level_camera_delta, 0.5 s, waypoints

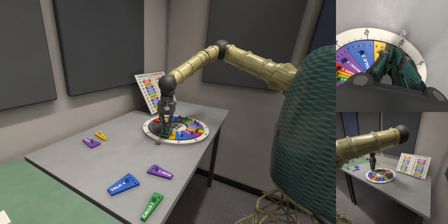R 5 365 774, 0 100 -1, -97 1 26, 11. Camera 417, 2 33 94, 100 -5 0

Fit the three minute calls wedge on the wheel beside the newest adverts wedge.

R500511499500500500489
